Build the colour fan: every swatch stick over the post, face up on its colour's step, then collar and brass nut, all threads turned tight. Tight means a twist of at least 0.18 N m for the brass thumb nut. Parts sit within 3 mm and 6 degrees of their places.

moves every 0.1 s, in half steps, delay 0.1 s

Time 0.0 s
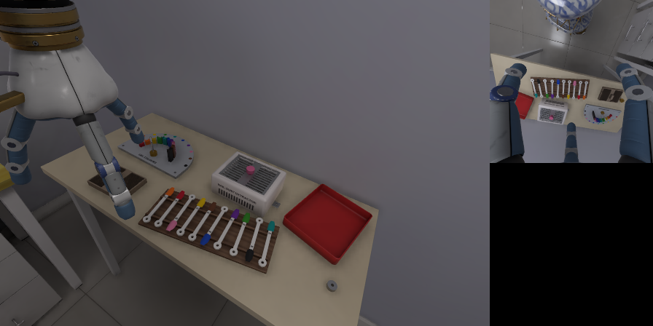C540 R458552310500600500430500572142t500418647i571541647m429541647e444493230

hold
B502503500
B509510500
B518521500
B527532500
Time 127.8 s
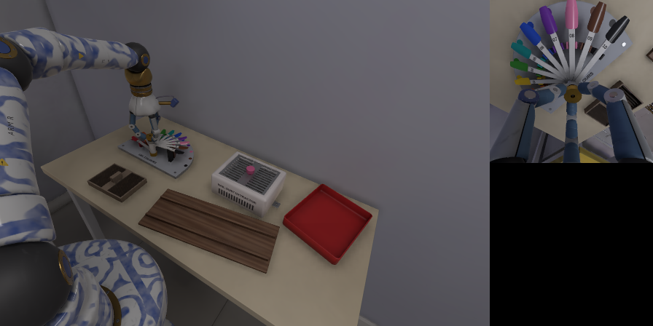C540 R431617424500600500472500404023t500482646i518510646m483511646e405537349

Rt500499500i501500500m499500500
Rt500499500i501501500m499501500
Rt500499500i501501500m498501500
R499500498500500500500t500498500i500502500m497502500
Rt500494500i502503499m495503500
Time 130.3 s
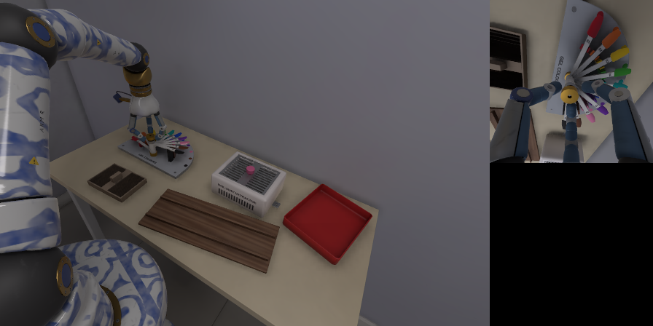C540 R430617424500600500562499578037t500474647i523514646m477513646e420527348

R500500500498390501500
R500500500500390500500
R500500500500388500500e520494501
R500500500497390500500
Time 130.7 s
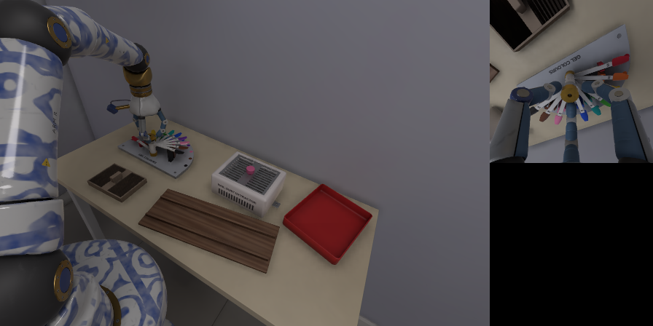C540 R430617424500600501488500599037t500474647i523514646m477513646e426525348

R500500500497390500500
R500500500500390500500
R502500499500390500500
R500500500500390500500
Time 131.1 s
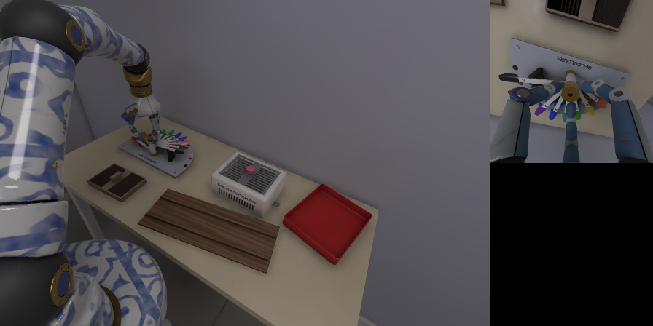C540 R430617424500600500421500561037t500474647i523514646m477513646e431524348

R500500500500390500500
R500500500499390498500e518500502
R502500499499390498500
R500500500500388500500
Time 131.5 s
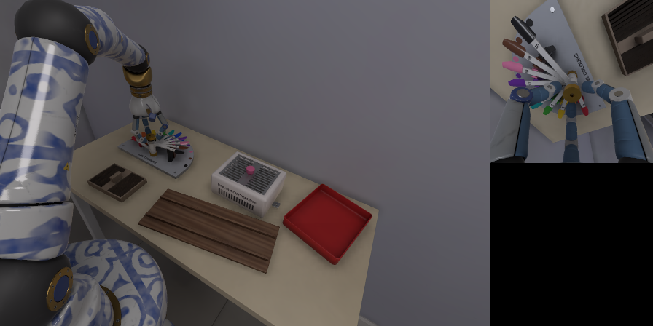C540 R430617424500600500401500487037t500474647i523514646m477513646e436524348

R502498499498390501500
R500498500499390498500
R500500500499390498500
R500502500500390500500t500502500i499499500m502499500
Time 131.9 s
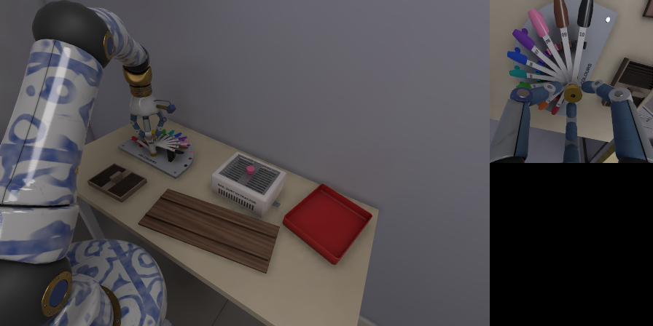C540 R430617424500600500440500420037t500474647i523514646m477513646e441524349

R500502500498396501500t500505500i497498500m504498500e518504502
R499502498498402501500t500505500m504498500e527508503
R499500498500426500500t500505500i496498500m504498500e537510503
R503498500500464500500i496498500m504497500
